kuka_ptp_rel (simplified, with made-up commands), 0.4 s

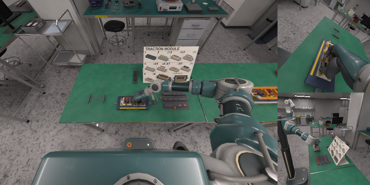R joints 65 41 -103 102 98 -36 -39, 387 0 43, -16 4 -99, 3 100 3, 3, tips 18 33 106, 19 58 108, 6 44 67, -10 42 59, -22 40 53. Torso joints 784. Base. Head 0 60. Camera 120 -3 688, 50 0 -87, 0 -100 0

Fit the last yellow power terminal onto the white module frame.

GRIP(4.4)
SET_thumb({thumb_x 0.2, thumb_y -2.9, thumb_z 1.4})
SET_index({index_x -0.9, index_y 5.7, index_z 2.5})
